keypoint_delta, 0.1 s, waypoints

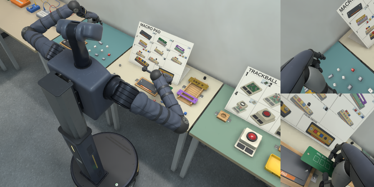R 138 1175 995, 0 100 0, 63 0 78, 23, tips 16 20 107, 17 73 107, 6 43 69, -10 41 61, -22 40 55. L -315 974 1343, 0 100 0, -72 0 -69, 72, tips 15 12 123, 15 -105 124, 6 -44 75, -10 -40 66, -22 -39 60. Base. Camera 1236, -1 78 62, 100 1 0

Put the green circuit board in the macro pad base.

R451500523509500511491500487t500503499i500497499m500500501r500500501l500500500 L500500500503500503497500497t500500500i500500501m500500500r500500500l500500500 B500500500
